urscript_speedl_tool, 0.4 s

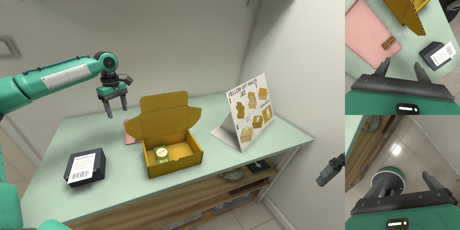R 470 374 198, 0 100 0, 94 0 -35, 110. L -242 342 524, 3 99 -11, -53 -7 -85, 69. Base. Head 21 34. Camera 539, 0 57 82, 100 0 0

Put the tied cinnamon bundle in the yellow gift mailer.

speedl(in_tool([0.000, 0.000, 0.000, 0.00, 0.00, 0.00]), a=5) # right
rq_move(0) # right
speedl(in_tool([0.013, -0.125, 0.170, -0.09, 0.18, 1.21]), a=5) # left
rq_move(95) # left
set_base([0.000, 0.000, 0.000])
set_head([0.00, 0.00])
